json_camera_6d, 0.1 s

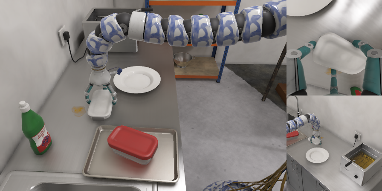R -184 8 991, -1 77 63, -4 63 -77, 105, tips 0 -60 148, 54 29 147, -54 29 147. Camera 669, -1 -77 -63
{"arm": {"position": [-0.184, 0.008, 0.991], "rotation": [0.999, 0.039, -0.024, -0.043, 0.633, -0.773], "gripper": 0.105, "thumb": [0.000, -0.060, 0.148], "index": [0.054, 0.029, 0.147], "middle": [-0.054, 0.029, 0.147]}}

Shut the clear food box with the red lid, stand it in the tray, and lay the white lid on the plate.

{"arm": {"position": [-0.169, -0.023, 0.989], "rotation": [0.999, 0.038, -0.025, -0.043, 0.632, -0.773], "gripper": 0.091, "thumb": [0.000, -0.053, 0.148], "index": [0.033, 0.023, 0.146], "middle": [-0.034, 0.023, 0.147]}}
